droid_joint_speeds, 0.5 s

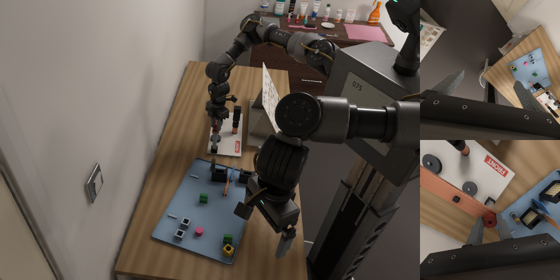R joints 34 86 -72 102 -54 -11 88, 291 -587 952, 0 0 -100, -24 97 0, 28. L joints 127 9 -127 71 -74 44 146, 608 176 1339, 0 0 -100, 0 -100 0, 110. Torso joints 934. Base. Camera 929 482 1952, -37 -65 -66, -89 46 5

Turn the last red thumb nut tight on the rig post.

[-0.03, 0.00, 0.03, 0.01, 0.00, -0.02, 0.35, 0.85, 0.00, 0.00, 0.00, 0.00, 0.00, 0.00, 0.00, 0.00, 0.000, 0.000, 0.000, 0.000]
